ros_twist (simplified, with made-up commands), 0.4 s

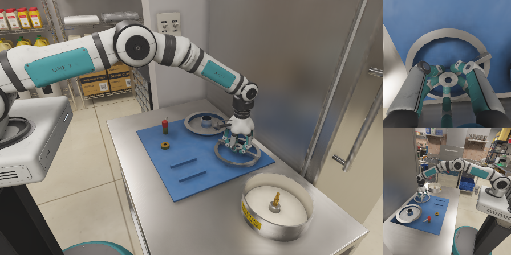R 756 138 865, 0 -1 -100, 75 66 -1, 33, tips 0 -21 146, 23 -7 147, 16 22 147, -16 20 147, -21 -9 147. Base. Camera 422 -547 1435, 17 82 -54, 98 -21 0

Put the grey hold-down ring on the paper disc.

twist: {linear: {x: 0.007, y: -0.137, z: 0.135}, angular: {x: 0.01, y: -0.01, z: 0.46}}
gripper: {position: 0.019}
thumb: {thumb_x: 0.000, thumb_y: 0.000, thumb_z: 0.000}
index: {index_x: 0.000, index_y: 0.000, index_z: 0.000}
middle: {middle_x: 0.000, middle_y: 0.000, middle_z: 0.000}
ring: {ring_x: 0.003, ring_y: 0.001, ring_z: 0.000}
little: {little_x: 0.000, little_y: 0.000, little_z: 0.000}
cmd_vel: {linear: {x: 0.000, y: 0.000}, angular: {z: 0.000}}
